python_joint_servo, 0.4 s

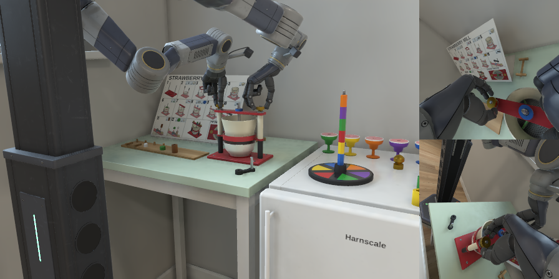R joints 10 73 -66 22 95 -100 -118, 571 -126 1039, 0 1 -100, -63 78 1, 29, tips 15 24 125, 24 68 125, 7 68 126, -10 40 66, -22 39 59. L joints -60 51 54 68 -68 -76 50, 573 28 1039, 0 0 -100, -78 -63 0, 28, tips 15 -25 124, 23 -68 125, 6 -68 125, -9 -39 65, -22 -39 59. Torso joints 751. Base. Camera -564 -655 1218, 82 53 -23, 53 -85 -3
right.servo_j([0.171, 1.277, -1.156, 0.377, 1.656, -1.753, -2.060])
right.gripper.move(0.029)
right.move_thumb(0.015, 0.024, 0.125)
right.move_index(0.024, 0.068, 0.125)
right.move_middle(0.007, 0.068, 0.126)
right.move_ring(-0.010, 0.040, 0.066)
right.move_little(-0.022, 0.039, 0.059)
left.servo_j([-1.040, 0.893, 0.936, 1.190, -1.178, -1.331, 0.868])
left.gripper.move(0.028)
left.move_thumb(0.015, -0.025, 0.124)
left.move_index(0.023, -0.068, 0.125)
left.move_middle(0.006, -0.068, 0.125)
left.move_ring(-0.009, -0.039, 0.065)
left.move_little(-0.022, -0.039, 0.059)
torso.move(0.751)
base.move(0.000, 0.000, 0.000)

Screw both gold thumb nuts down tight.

right.servo_j([0.167, 1.279, -1.158, 0.369, 1.653, -1.754, -2.065])
right.gripper.move(0.028)
right.move_thumb(0.016, 0.025, 0.125)
right.move_little(-0.021, 0.039, 0.059)
left.servo_j([-1.038, 0.901, 0.940, 1.180, -1.186, -1.333, 0.870])
left.move_index(0.023, -0.069, 0.125)
left.move_middle(0.006, -0.067, 0.125)
left.move_ring(-0.009, -0.040, 0.065)
left.move_little(-0.021, -0.039, 0.059)
